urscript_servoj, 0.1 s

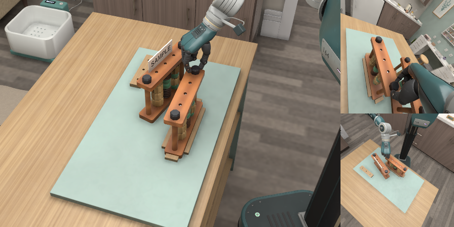R joints 90 87 -107 140 48 -54 53, 395 -229 192, 0 0 -100, 97 22 0, 13, tips 15 28 125, 15 66 125, 6 45 70, -10 42 62, -21 40 56. Torso joints 759. Base. Camera 670 771 1064, -13 -68 -72, -98 20 0
servoj([1.5692, 1.5214, -1.8665, 2.4393, 0.8291, -0.9345, 0.9280])
rq_move(221)
set_thumb([0.015, 0.028, 0.125])
set_index([0.015, 0.066, 0.125])
set_middle([0.006, 0.045, 0.070])
set_ring([-0.010, 0.042, 0.062])
set_little([-0.021, 0.040, 0.056])
set_torso([0.759])
set_base([0.000, 0.000, 0.0000])

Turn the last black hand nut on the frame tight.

servoj([1.5699, 1.5191, -1.8659, 2.4398, 0.8300, -0.9371, 0.9301])
rq_move(206)
set_thumb([0.016, 0.024, 0.125])
set_index([0.014, 0.071, 0.125])
set_middle([0.006, 0.045, 0.069])
set_ring([-0.010, 0.041, 0.062])
set_base([0.000, 0.000, 0.0001])
